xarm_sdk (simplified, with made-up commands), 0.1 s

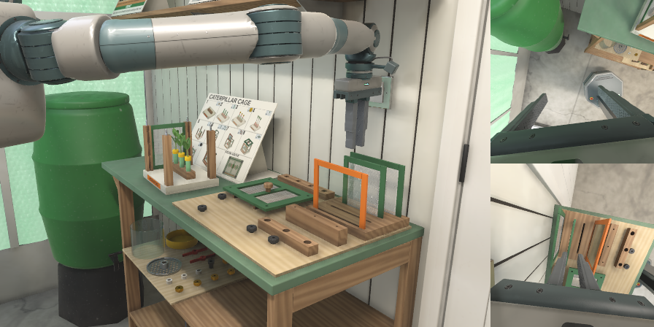R 599 -691 212, 4 0 -100, -93 37 -4, 26. L 397 418 339, 0 0 -100, 0 -100 0, 128. Base. Camera -484 -1012 456, 83 50 -26, 52 -86 0
right.set_servo_cartesian([598.9, -691.3, 212.5, -177.9, 1.0, -111.9])
right.set_gripper_position(172)
left.set_servo_cartesian([396.7, 417.8, 339.1, -180.0, 0.1, 0.0])
left.set_gripper_position(850)
base.move(0.0, 0.0, 0.0)

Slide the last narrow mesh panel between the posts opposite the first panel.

right.set_servo_cartesian([598.7, -718.4, 199.1, -177.9, 0.3, -115.4])
left.set_servo_cartesian([396.6, 418.1, 339.0, -180.0, 0.1, 0.0])
